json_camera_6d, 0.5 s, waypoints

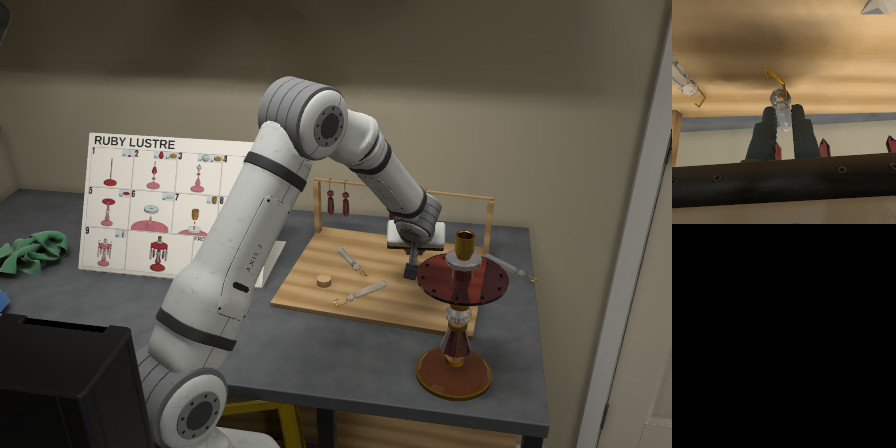R 165 53 1390, 9 31 95, -99 -4 10, 14. Camera 1607, -2 -87 -49
{"arm": {"position": [0.165, 0.053, 1.390], "rotation": [-0.073, 0.950, -0.305, -0.994, -0.043, 0.105], "gripper": 0.014}}

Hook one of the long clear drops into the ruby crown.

{"arm": {"position": [0.244, 0.008, 1.326], "rotation": [-0.240, 0.857, -0.456, -0.958, -0.133, 0.254], "gripper": 0.000}}
